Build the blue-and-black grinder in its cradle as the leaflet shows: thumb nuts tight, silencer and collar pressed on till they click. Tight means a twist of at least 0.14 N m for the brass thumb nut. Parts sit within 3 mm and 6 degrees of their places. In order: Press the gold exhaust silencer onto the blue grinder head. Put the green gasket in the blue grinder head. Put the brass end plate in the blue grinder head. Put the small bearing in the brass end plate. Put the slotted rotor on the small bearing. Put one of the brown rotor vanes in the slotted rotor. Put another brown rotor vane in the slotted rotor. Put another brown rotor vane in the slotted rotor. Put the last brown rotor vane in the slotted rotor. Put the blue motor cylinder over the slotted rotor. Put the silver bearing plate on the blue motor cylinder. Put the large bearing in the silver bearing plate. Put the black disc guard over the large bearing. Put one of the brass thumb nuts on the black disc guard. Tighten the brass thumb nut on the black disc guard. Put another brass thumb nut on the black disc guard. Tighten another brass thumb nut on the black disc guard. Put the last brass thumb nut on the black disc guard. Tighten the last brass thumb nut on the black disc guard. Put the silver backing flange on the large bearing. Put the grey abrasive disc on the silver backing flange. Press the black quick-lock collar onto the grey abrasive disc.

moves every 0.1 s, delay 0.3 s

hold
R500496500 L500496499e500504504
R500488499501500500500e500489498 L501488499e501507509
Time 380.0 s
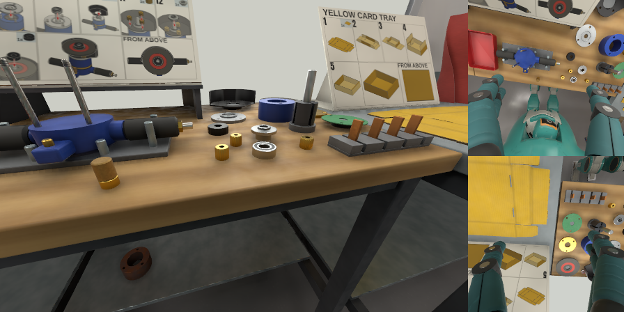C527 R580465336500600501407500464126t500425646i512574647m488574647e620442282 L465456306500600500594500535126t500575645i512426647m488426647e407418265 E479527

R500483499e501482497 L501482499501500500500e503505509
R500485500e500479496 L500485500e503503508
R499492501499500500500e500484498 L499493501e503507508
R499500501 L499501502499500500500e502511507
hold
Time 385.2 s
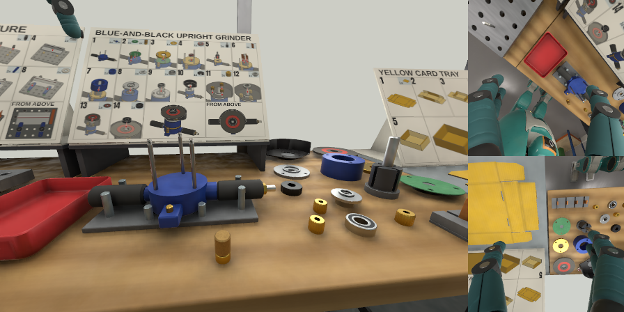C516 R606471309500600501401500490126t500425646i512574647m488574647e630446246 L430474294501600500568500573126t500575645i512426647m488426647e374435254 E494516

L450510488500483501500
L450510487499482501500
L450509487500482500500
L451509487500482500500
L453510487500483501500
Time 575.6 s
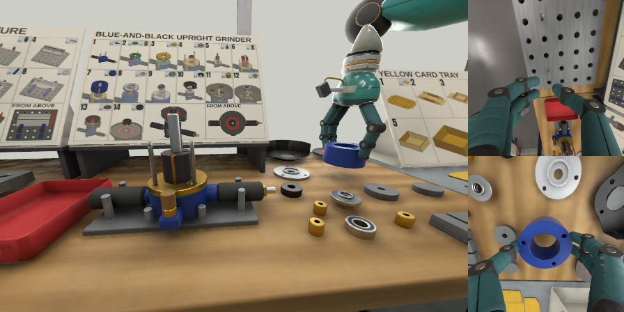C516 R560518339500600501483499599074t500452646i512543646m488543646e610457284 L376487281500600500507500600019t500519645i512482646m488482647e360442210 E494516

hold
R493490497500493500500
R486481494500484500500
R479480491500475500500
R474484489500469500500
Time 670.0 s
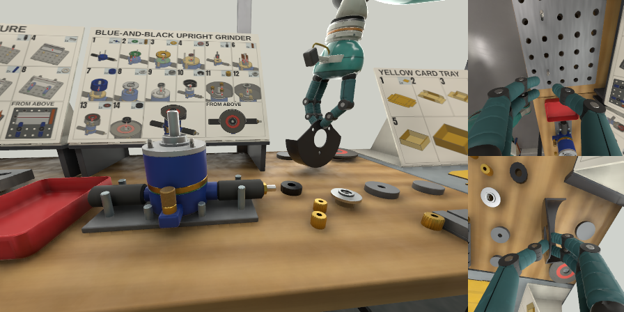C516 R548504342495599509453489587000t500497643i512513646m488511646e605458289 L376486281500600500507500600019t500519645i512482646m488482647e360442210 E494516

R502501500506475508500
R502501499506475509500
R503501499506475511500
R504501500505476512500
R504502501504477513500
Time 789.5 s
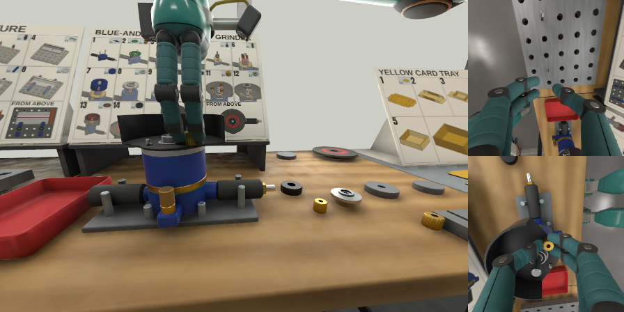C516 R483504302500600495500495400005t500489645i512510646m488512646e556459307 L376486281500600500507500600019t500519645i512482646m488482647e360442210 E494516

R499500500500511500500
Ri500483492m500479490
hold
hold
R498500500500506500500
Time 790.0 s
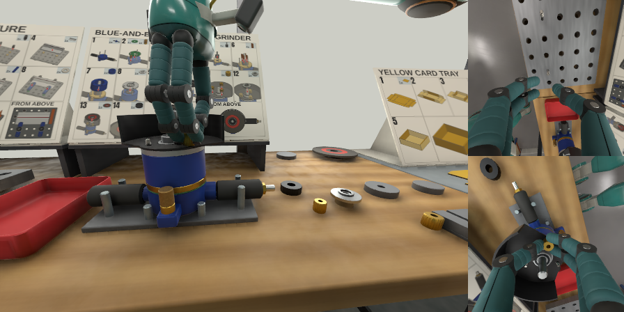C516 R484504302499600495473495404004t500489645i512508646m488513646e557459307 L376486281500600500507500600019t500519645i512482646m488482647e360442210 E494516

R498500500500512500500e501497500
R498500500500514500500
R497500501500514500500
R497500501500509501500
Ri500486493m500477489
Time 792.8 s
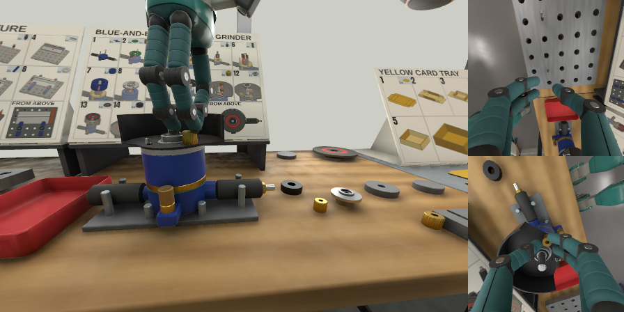C516 R483501302499600495473494404012t500485645i512510646m488517647e557456307 L376486281500600500507500600019t500519645i512482646m488482647e360442210 E494516

hold
Rt500499500
hold
hold
R500504500
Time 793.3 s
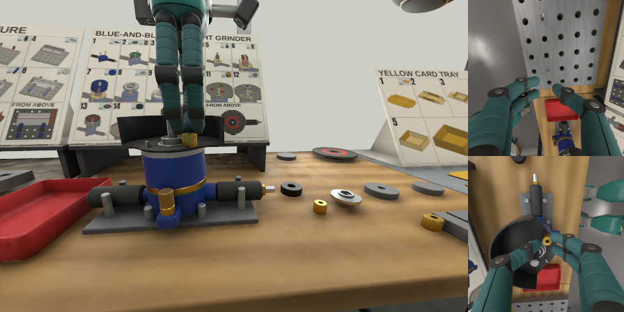C516 R483501302501600495513495401016t500483646i512515647m488516647e555457307 L376487281500600500507500600019t500519645i512482646m488482647e360442210 E494516

R500508500
R500510500
R499509500
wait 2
R500502499i500496500m500490499
Rt500509499m500482492
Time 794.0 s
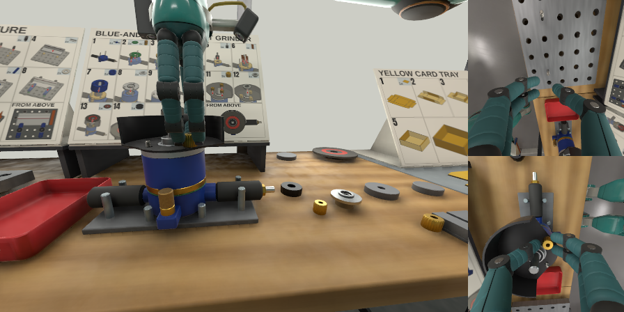C516 R483504302501600495513495401015t500483645i512515647m488516647e555460307 L376487281500600500507500600019t500519645i512482646m488482647e360442210 E494516

Rt500519494
Ri500496500m500483492
Rt500516494i500495499m500483491
Ri500492498
Ri500490497
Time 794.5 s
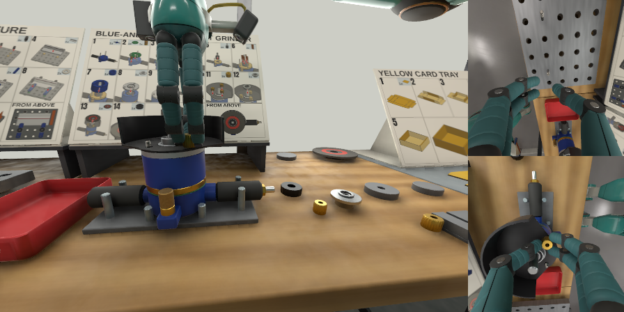C516 R483504302501600495513495401008t500487645i512513647m488509645e556460307 L376487281500600500507500600019t500519645i512482646m488482647e360442210 E494516

Ri500488496
Ri500486495m500485492
hold
hold
hold
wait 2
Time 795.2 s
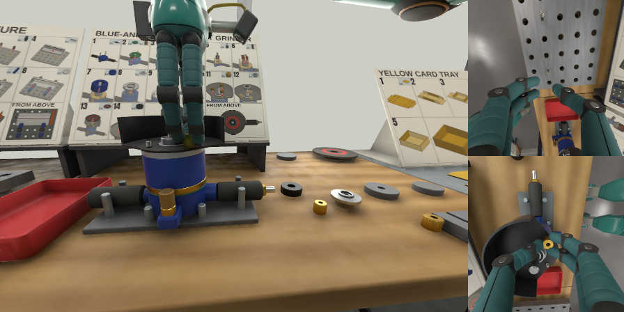C516 R483504302501600495513495401005t500488645i512513647m488508644e555460307 L376487281500600500507500600019t500519645i512482646m488482647e360442210 E494516

R500501500499508500500
R501501500499516500500
R501502500500519500500i500498499
R501502500500519500500i500497498
R501501500500512500500i500496497m500487493
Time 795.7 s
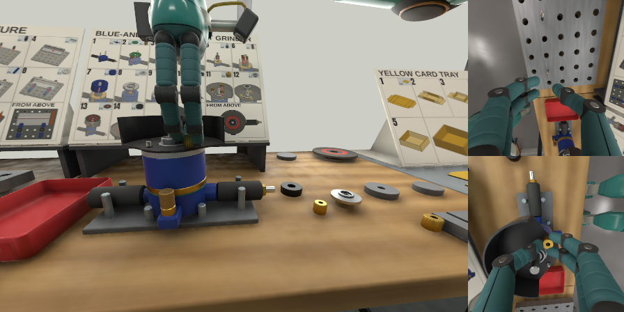C516 R483504302500600495505495400005t500488645i512513648m488508644e556460307 L376487281500600500507500600019t500519645i512482646m488482647e360442210 E494516

Ri500491495m500492496
Rt500514494i500488495m501493497
Ri500485494m501494497
R501501499499502500500
R501501499499509500500
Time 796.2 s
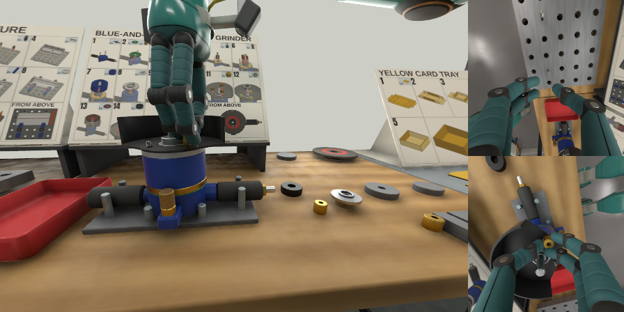C516 R483505302499600495484495401003t500489645i512515647m488503642e557460307 L376487281500600500507500600019t500519645i512482646m488482647e360442210 E494516

R501501499500516500500
R501501499500519500500e503495500
R501501499500519500500i500495500
R500501499500512500500i500492499
R500501499i500490499m500491496
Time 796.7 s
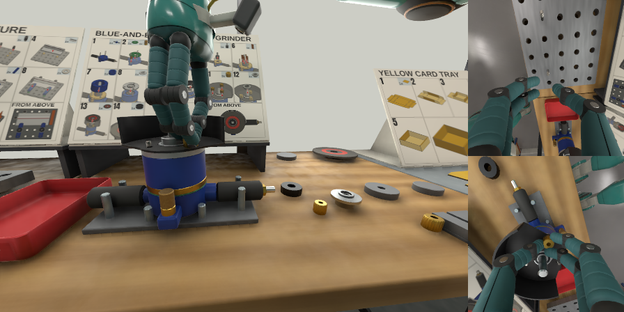C516 R483505302498600495469495405003t500489645i512514647m488505642e557459307 L376487281500600500507500600019t500519645i512482646m488482647e360442210 E494516

Rt500514494i500487497
Ri500485495
Ri500484493
R500501499500501500500
Rt500511496i500498499m500493497
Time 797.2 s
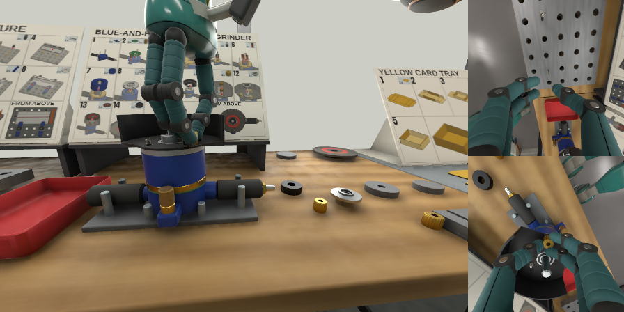C516 R483504302497600496457495410004t500489646i512514649m488505643e558457307 L376486281500600500507500600019t500519645i512482646m488482647e360442210 E494516

Rt500504499i500499500m500498499
Rt500499500i500501500m500501500
Rt500498500i500501500m500502500
Rt500497499i500503499m500504500
R501497500t500496500i500504500m500505501
R501493500500497500500t500496500m500505501
R502490500500482500500t500498500i500502500m500504501
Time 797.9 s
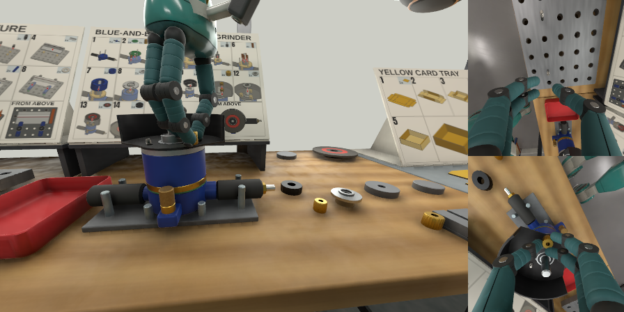C516 R483504302497600496456495410006t500487646i512515649m488505643e558457307 L376486281500600500507500600019t500519645i512482646m488482647e360442210 E494516

R502491500500465500500t500499500i500501500
R501495500500458500500i500500499m500502501
R499499500500460500500i500499499m500502502
R499500500500474500500i500498499m500503503
Ri500498499m500503502
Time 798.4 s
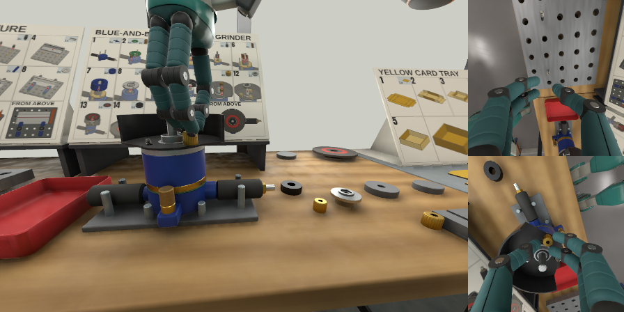C516 R484500302499600495481495402015t500483646i512519648m488511643e557457307 L376486281500600500507500600019t500519645i512482646m488482647e360442210 E494516

hold
Rm500502500
hold
hold
R500504500
R500508500
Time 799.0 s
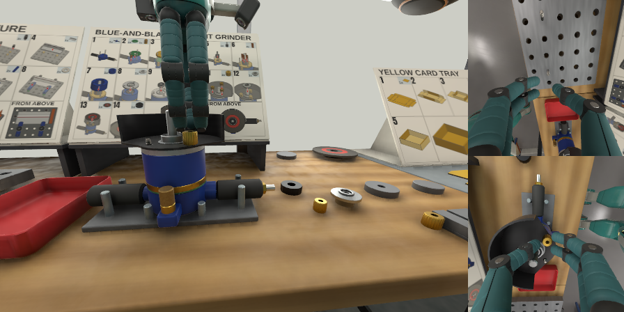C516 R483500302501600495520495402016t500483646i512517647m488516646e556458307 L376486281500600500507500600019t500519645i512482646m488482647e360442210 E494516

R500510500
R500509500
hold
R500502500
hold
hold
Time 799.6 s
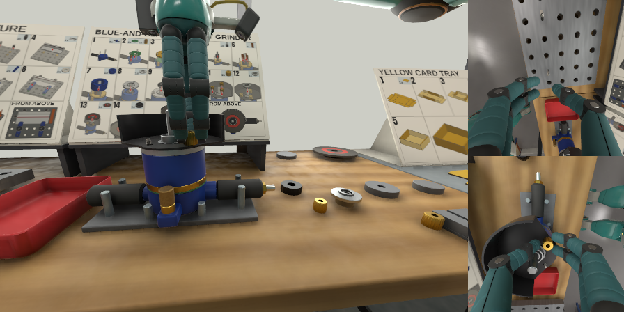C516 R483504302501600495520495402017t500483646i512517647m488516646e556460307 L376486281500600500507500600019t500519645i512482646m488482647e360442210 E494516

Rm500499501
hold
Rt500501500i500495500m500486497
Rt500520493m500484495
Ri500495500m500482493
Rm500482492
Ri500497499
Ri500495498
Ri500493498
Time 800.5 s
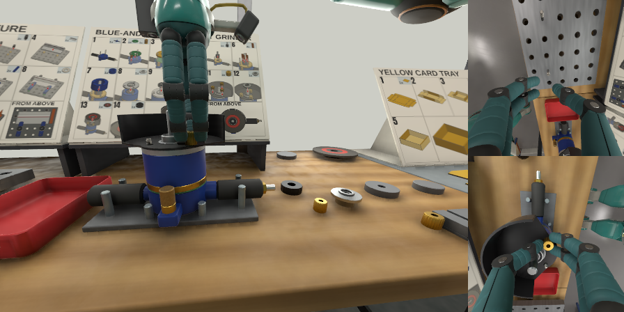C516 R483504302501600495520495402007t500489645i512513647m488513647e556460307 L376486281500600500507500600019t500519645i512482646m488482647e360442210 E494516

Ri500492497
Ri500491497
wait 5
R502501500500511500500e503495499
R502501500500523500500
R502501499500527499500
R502501499499526499500i500501500
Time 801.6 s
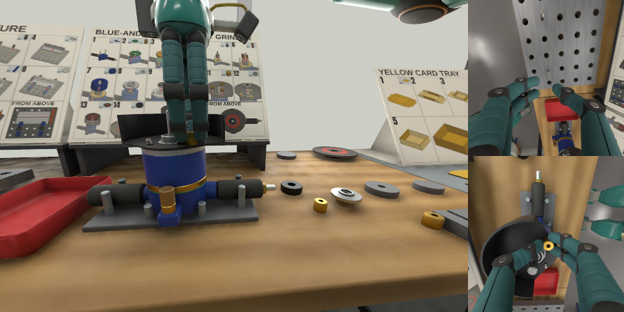C516 R483504302501600495520495402006t500489645i512511647m488512647e556460307 L376486281500600500507500600019t500519645i512482646m488482647e360442210 E494516

R501501499499517500500
Ri500504500
hold
hold
Ri500499500
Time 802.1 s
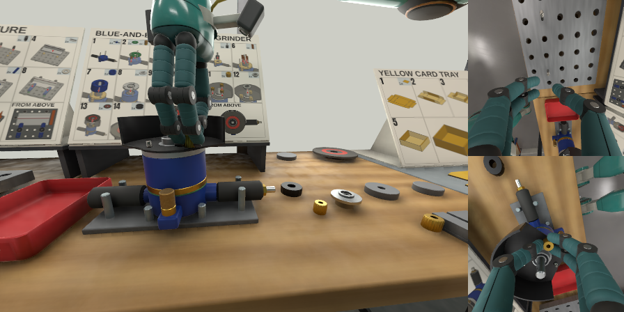C516 R484505302499600495481495402006t500489645i512510646m488513647e558460307 L376487281500600500507500600019t500519645i512482646m488482647e360442210 E494516

hold
hold
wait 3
R501500498500509500500
R501500498500517500500
R501501498500520500500
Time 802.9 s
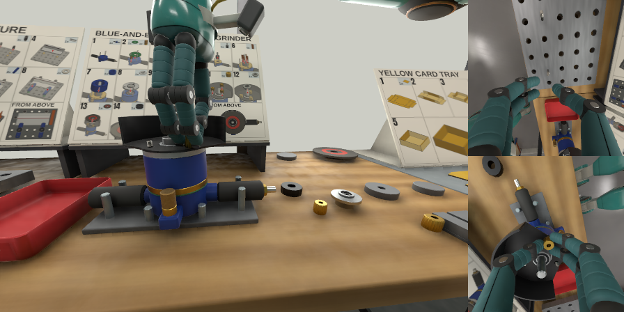C516 R484505302499600495479495402007t500489645i512514647m488511646e558460307 L376487281500600500507500600019t500519645i512482646m488482647e360442210 E494516

R501501497500519500500
R501500497500512500500i500494499m500486494
R501500497499505500500i500491498
Ri500487496m500488494
Ri500485495
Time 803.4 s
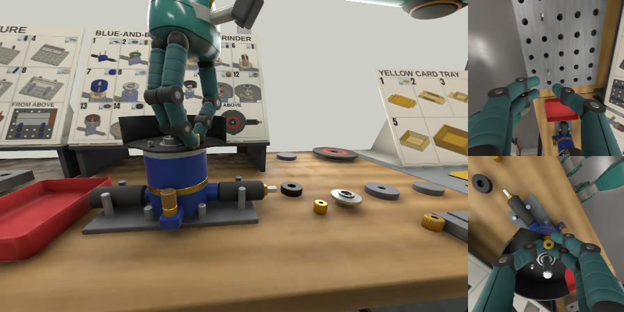C516 R484505302497600496451495413006t500489645i512515647m488508645e559459307 L376487281500600500507500600019t500519645i512482646m488482647e360442210 E494516

Ri500483493
Ri500482492m500489495
hold
hold
hold
hold
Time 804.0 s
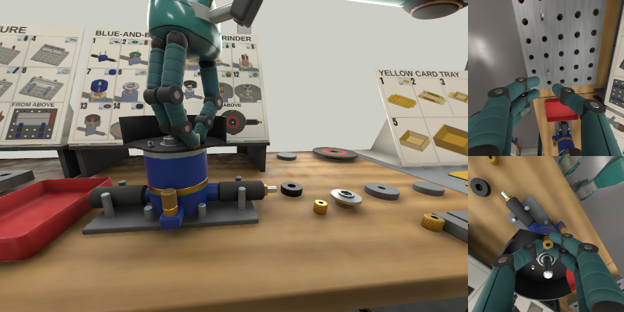C516 R484505302497600496449495414005t500488645i512513648m488508645e559459307 L376487281500600500507500600019t500519645i512482646m488482647e360442210 E494516

hold
hold
hold
hold
hold
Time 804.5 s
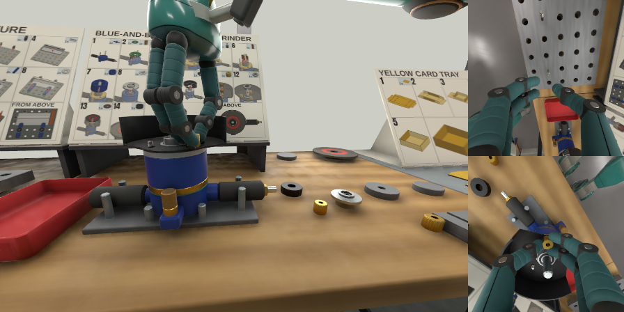C516 R484505302497600496449495414005t500488645i512513647m488508645e559459307 L376487281500600500507500600019t500519645i512482646m488482647e360442210 E494516

hold
hold
hold
hold
hold
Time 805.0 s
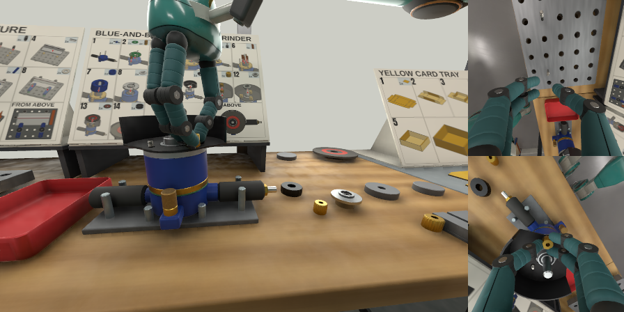C516 R484505302497600496449495414005t500488645i512513647m488508645e559459307 L376487281500600500507500600019t500519645i512482646m488482647e360442210 E494516

hold
hold
hold
hold
hold
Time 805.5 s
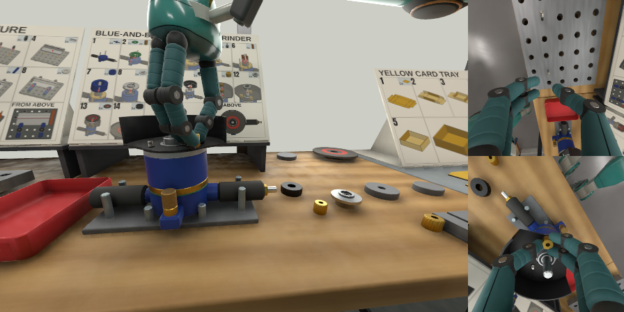C516 R484505302497600496449495414005t500488645i512513647m488508645e559459307 L376487281500600500507500600019t500519645i512482646m488482647e360442210 E494516

hold
hold
hold
hold
hold
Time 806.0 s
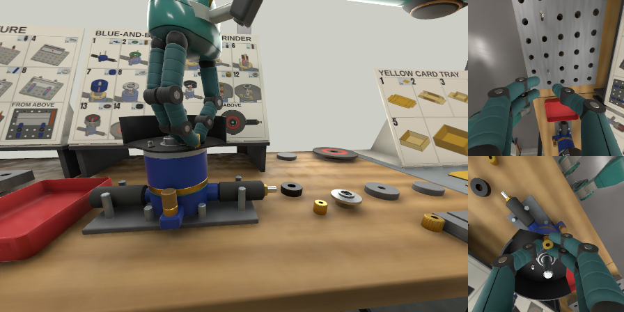C516 R484505302497600496449495414005t500488645i512513647m488508645e559459307 L376487281500600500507500600019t500519645i512482646m488482647e360442210 E494516

hold
hold
hold
hold
hold
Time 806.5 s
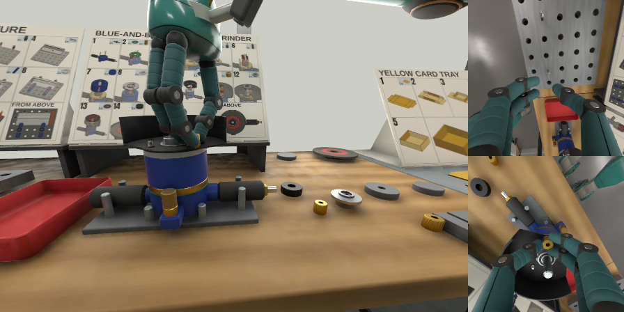C516 R484505302497600496449495414005t500488645i512513647m488508645e559459307 L376487281500600500507500600019t500519645i512482646m488482647e360442210 E494516

hold
hold
hold
hold
hold
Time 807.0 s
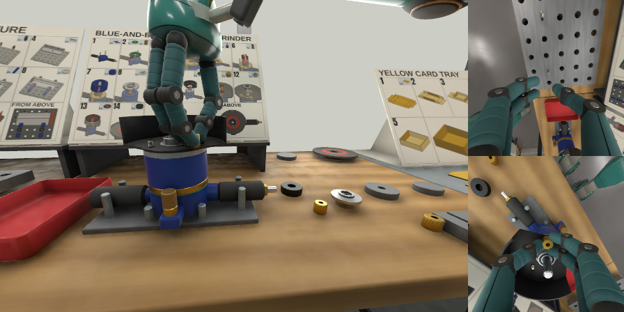C516 R484505302497600496449495414005t500488645i512513647m488508645e559459307 L376487281500600500507500600019t500519645i512482646m488482647e360442210 E494516

hold
hold
hold
hold
hold
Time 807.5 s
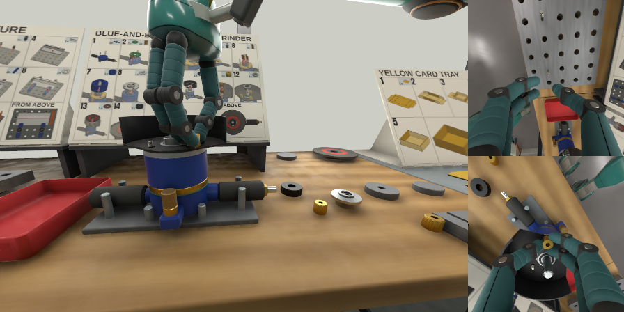C516 R484505302497600496449495414005t500488645i512513647m488508645e559459307 L376487281500600500507500600019t500519645i512482646m488482647e360442210 E494516

hold
hold
hold
hold
hold
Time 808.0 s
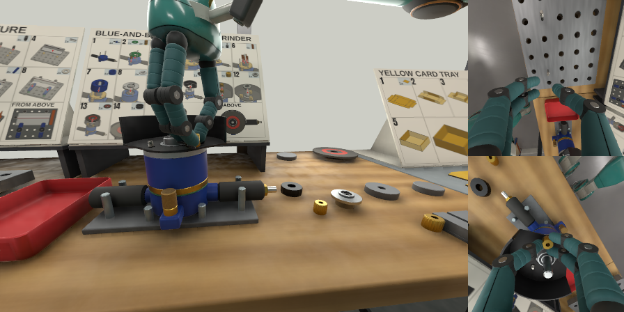C516 R484505302497600496449495414005t500488645i512513647m488508645e559459307 L376487281500600500507500600019t500519645i512482646m488482647e360442210 E494516

hold
hold
hold
hold
hold
hold
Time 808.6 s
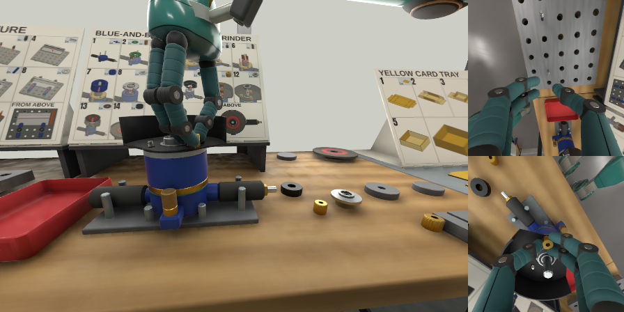C516 R484505302497600496449495414005t500488645i512513647m488508645e559459307 L376487281500600500507500600019t500519645i512482646m488482647e360442210 E494516

Rt500512495i500499499m500491496
Rt500505498i500499500m500497499
Rt500499500i500501500m500501500
Rt500498500i500501500m500502500
Rt500497500i500502500m500503500
Rt500496500i500503500m500504500
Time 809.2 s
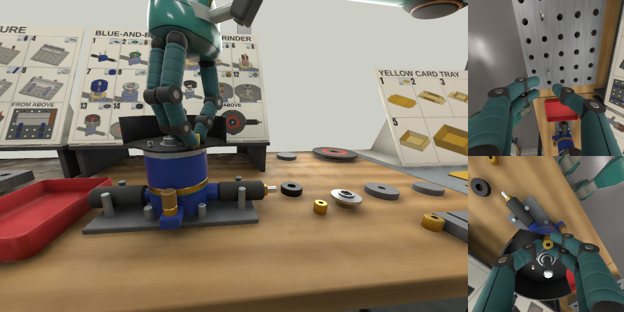C516 R484505302497600496449495414007t500488645i512514648m488508645e559459307 L376487281500600500507500600019t500519645i512482646m488482647e360442210 E494516

hold
hold
Rt500498500
hold
hold
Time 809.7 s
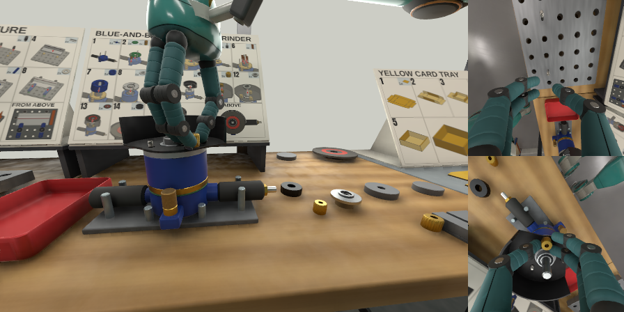C516 R484505301497600495449494414015t500483645i512517648m488513646e559459307 L376487281500600500507500600019t500519645i512482646m488482647e360442210 E494516

R500495500
R500489501
R500484501t500500501
R500481500t500501500i500500499m500501500
R498480501t500501500m500502500
R496481502500500499500i500499499m500502501e494484498
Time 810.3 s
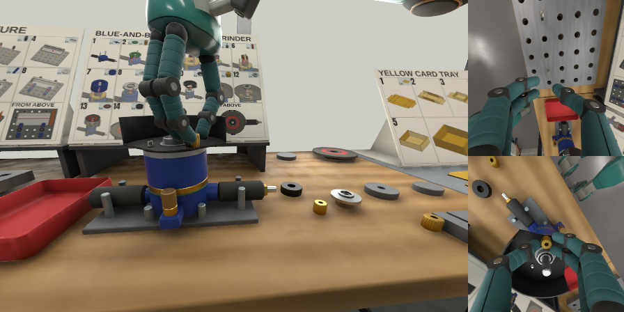C516 R484502301497600495449494414016t500482645i512518648m488513646e559458307 L376487281500600500507500600019t500519645i512482646m488482647e360442210 E494516

R497488501m500502501e496490499
Rm500502501e499498500
hold
hold
R501500499503500499500
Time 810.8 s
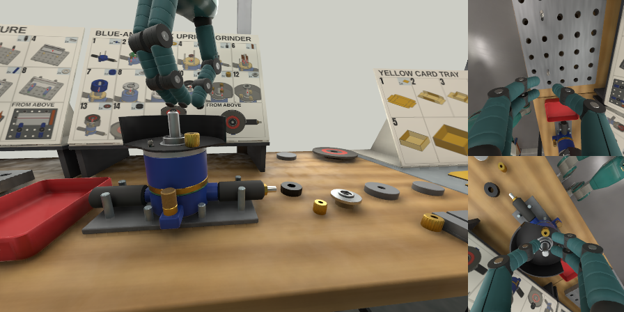C516 R483493302498600495449495414016t500483645i512517647m488515646e557452306 L376486281500600500507500600019t500519645i512482646m488482647e360442210 E494516

R502500498505503498500
R501500498503521498500
R501500499501541498500
R501500499500549499500e500491498
R500500499500550500500
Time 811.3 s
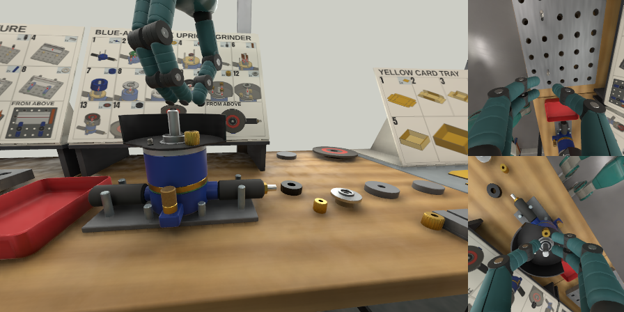C516 R484492301499600499448499415017t500483645i512517647m488516647e557450306 L376486281500600500507500600019t500519645i512482646m488482647e360442210 E494516

R499500499500551500500
R500501499500551500500e502491498
R499500499500551500500
R499500499500551499500
R499500500500551499500e500490498
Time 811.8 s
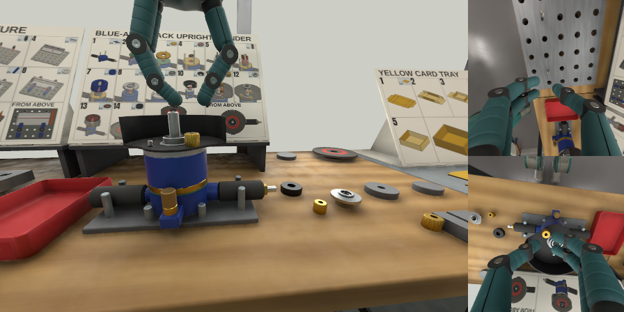C516 R484493301500600500401500485017t500483645i512517647m488516647e557447305 L376486281500600500507500600019t500519645i512482646m488482647e360442210 E494516

R499500500500551500500
R500500500501551500500
R499500500500551500500e500488496
R499500500500550500500
R499500500500550500500
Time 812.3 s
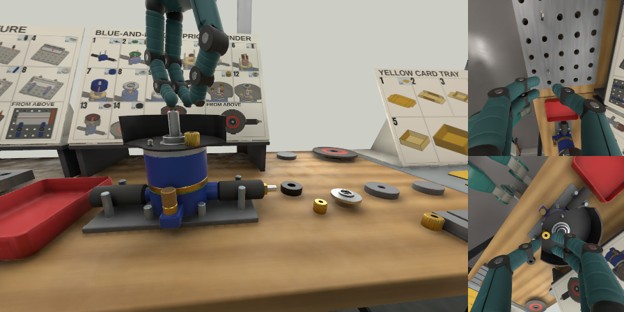C516 R483493301500600500431500572017t500483645i512517647m488516647e557442304 L376486281500600500507500600019t500519645i512482646m488482647e360442210 E494516

R499500500500551500500
R500500501500548499500
R500500501500529499500
R499500500500510500500
R500500500
